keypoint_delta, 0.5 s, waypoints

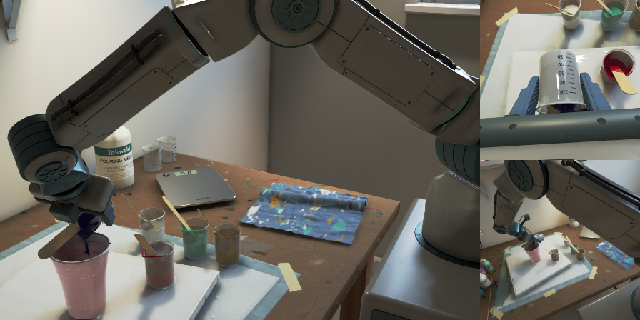R -243 388 756, 2 75 66, 97 14 -19, 52. Camera 562, 0 36 93, 100 0 0

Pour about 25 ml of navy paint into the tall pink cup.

R500500500504500499496499501
